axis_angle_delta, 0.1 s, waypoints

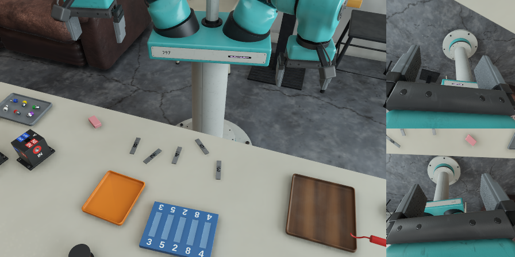R 591 -219 314, 0 0 -100, 0 -100 0, 94. L 579 256 212, 0 0 -100, 0 -100 0, 94. Camera 1221 77 687, -69 -9 -72, -12 99 -1

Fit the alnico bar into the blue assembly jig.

left gripper: 5.4
